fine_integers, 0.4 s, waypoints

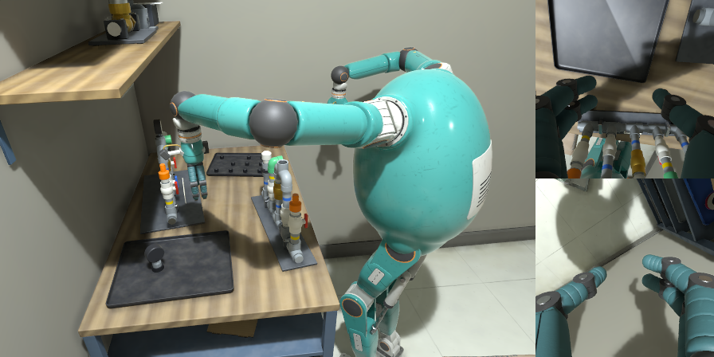R 405 -250 144, 1 1 -100, 95 31 1, 37, tips 0 -28 145, 12 26 146, -12 26 147. L 373 526 230, 0 -2 -100, 83 -55 1, 59, tips 0 39 145, 12 -38 146, -12 -38 147. Base. Camera -357 1054 745, 58 -65 -49, -76 -65 -3
40463,-25003,14419,18492,25355,138,3739,0,-2809,14499,1152,2637,14643,-1151,2643,14653,37255,52624,22962,27563,14798,-165,5903,0,3858,14507,1152,-3751,14626,-1151,-3758,14662,0,0,0

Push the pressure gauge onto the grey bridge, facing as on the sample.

40473,-24991,14393,18494,25358,123,3775,0,-2819,14496,1152,2671,14651,-1152,2724,14662,40976,64478,13124,25338,18415,-29,5981,0,3881,14509,1152,-3858,14615,-1152,-3793,14665,-3,4,-3
